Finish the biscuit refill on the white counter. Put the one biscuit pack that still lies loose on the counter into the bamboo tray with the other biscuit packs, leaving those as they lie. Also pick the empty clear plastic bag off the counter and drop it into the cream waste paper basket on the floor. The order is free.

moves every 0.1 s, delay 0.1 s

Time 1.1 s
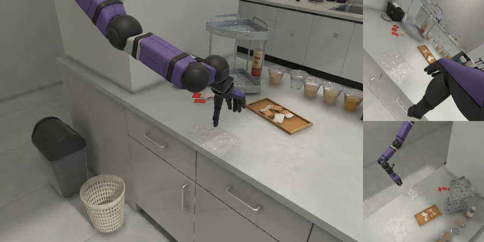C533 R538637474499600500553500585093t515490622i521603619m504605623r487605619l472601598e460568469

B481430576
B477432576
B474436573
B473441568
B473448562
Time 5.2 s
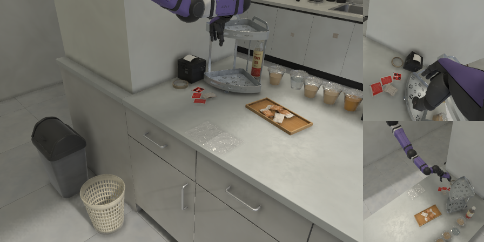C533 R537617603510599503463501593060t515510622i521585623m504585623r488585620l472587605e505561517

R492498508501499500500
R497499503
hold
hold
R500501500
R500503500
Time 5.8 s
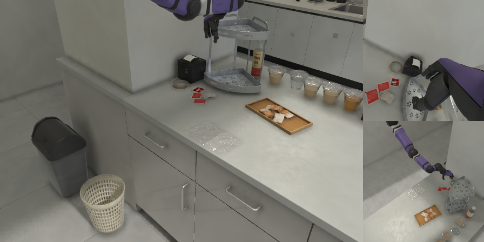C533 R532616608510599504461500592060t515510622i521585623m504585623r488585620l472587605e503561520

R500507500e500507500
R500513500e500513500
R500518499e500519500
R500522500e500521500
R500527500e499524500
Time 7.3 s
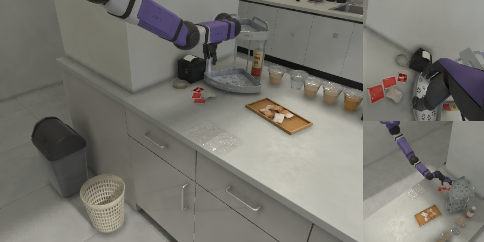C533 R532642608510599504461500592060t515510622i521585623m504585623r488585620l472587605e502587519

R500519500e501520500
R500519500e501520500
R500521500e500521500
R500521500e500520500
R500520500e500520500
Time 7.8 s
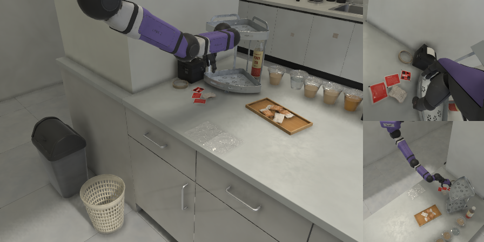C533 R532653608510599504461500592060t515510622i521585623m504585623r488585620l472587605e502597520

R500520500e500520500
R500519500e501520500
R500520500e501520500
R500520500e501521501
R500522500e500522500
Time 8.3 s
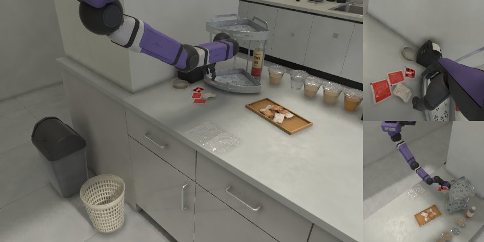C533 R532664608510599504461500592060t515510622i521585623m504585623r488585620l472587605e502607520

R500521500e500522500
R500517500e501520501
R500511500e501516501
R500505500e501508501
R500502500
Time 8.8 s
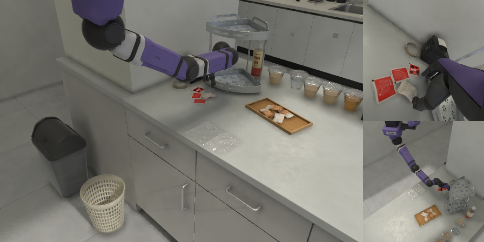C533 R532673608510599504461500592060t515510622i521585623m504585623r488585620l472587605e503617520

hold
hold
hold
hold
R500509499
R500519499
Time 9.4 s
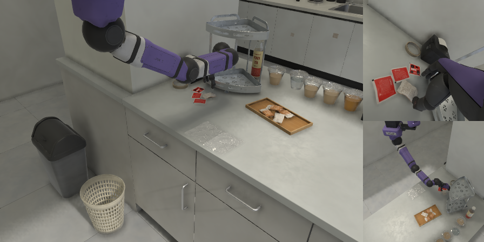C533 R532673608510599504461500592060t515510622i521585623m504585623r488585620l472587605e503618520

R499527498
R500527498
R500524498
R500520499
R500515500
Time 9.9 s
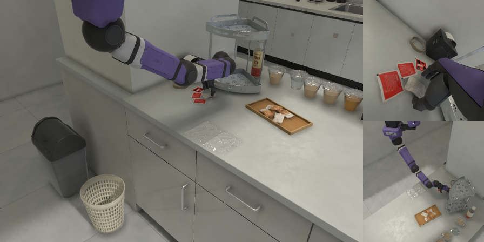C533 R532684607509599504461500592060t515510622i521585623m504585623r488585620l472587605e501621519

R500512500
R500507500
hold
R499505499500499500500
hold
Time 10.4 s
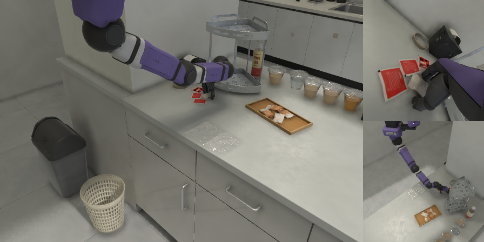C533 R532688607510599504461500592060t516510622i521585623m504585623r488585620l472587605e500621519

hold
Rt498500500
R499503498
R499501499t497500500
R499500499
hold
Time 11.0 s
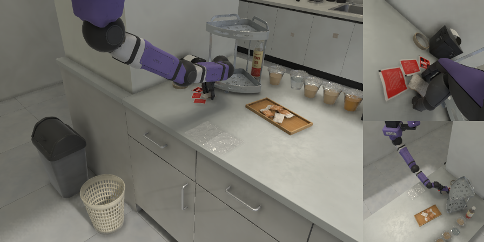C533 R532688607510599503460501592060t515510622i521585623m504585623r488585620l472587605e501621519

hold
hold
Rt502498500i500486500m500488500r500488500l500488502
Rt502507500i500489500m500489501
Rt501515500i500490500m500489501
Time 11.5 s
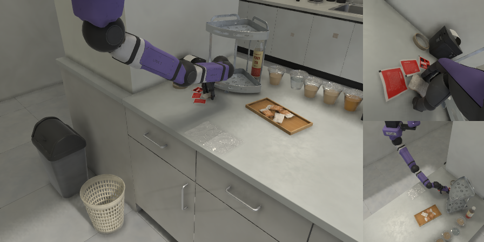C533 R532688607510599504460500592054t515510622i521578623m504579623r488579620l472580607e501621519

Rt498515500i500492500m500489500l501497501
Rt496510500i500492500m500491499l501497501
Rt495505499i500492499l500499500
Ri500496499l500501500
Rt499503500
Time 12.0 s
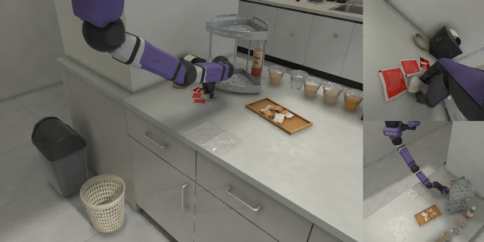C533 R532688607510599504460500592027t511524622i521566623m504566623r488574620l472574608e501621519

Rt503502500i500498500l500501500
Rt504501500i500494499
Rt505503500i499492499
Rt506505500i500498500
Rt506505500i500503501
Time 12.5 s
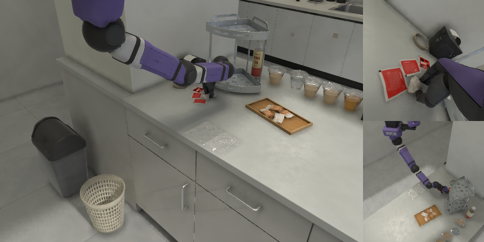C533 R532688607510599504460500592022t513525622i521560622m504566623r488574620l472575608e501621519

Ri500504501
Ri500503500
R499499500t501502499
R499496500t499502499
R500493500t497502499
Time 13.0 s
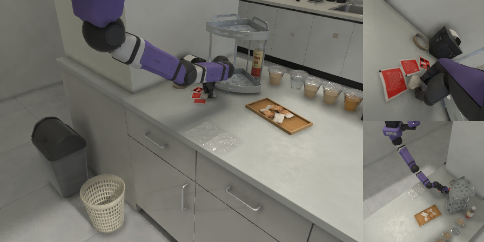C533 R532688607510599504460500592021t518529622i521565623m504566623r488574620l472575608e501621519

R501490500
R501486500
R500481500
R500481500t500501500
R500485500
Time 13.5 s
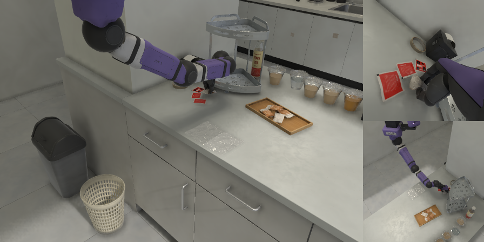C533 R532681607510599504460500592020t515530621i521565623m504566623r488574620l472575608e501621519

R500491500
hold
R500499500
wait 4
R500500501
hold
hold
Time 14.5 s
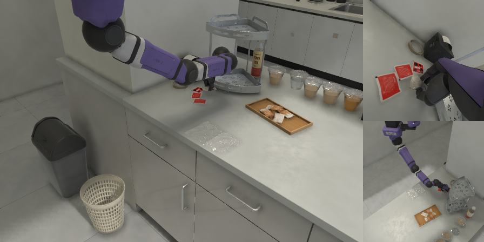C533 R532678607510599504460500592020t515530621i521565623m504566623r488574620l472575608e502620519

hold
R509499494500504500500
R519499486500508500500
R530499477501513500500
R535499472501516500500
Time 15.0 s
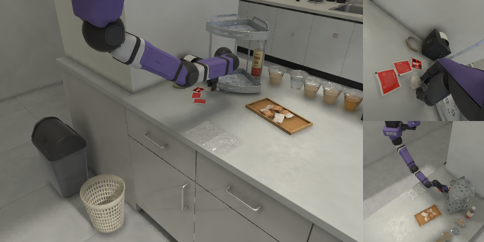C533 R537678604510599503467500594020t515530621i521565623m504566623r488574620l472575608e502621517

R540498469501519500500
R543498468501519500500
R544498468502520500500
R543498468502520500500
R542498467501520500500
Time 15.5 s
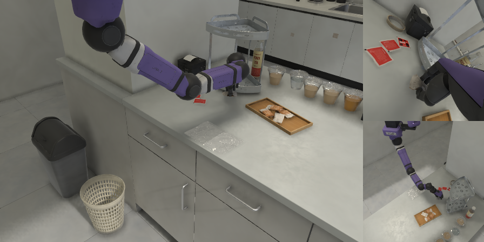C533 R555677590511599503496498600020t515530621i521565623m504566623r488574620l472575608e504628506

R543498467501520500500
R544498467501520500500
R543498467502520499500
R543497468502519499500
R543497468502519499500
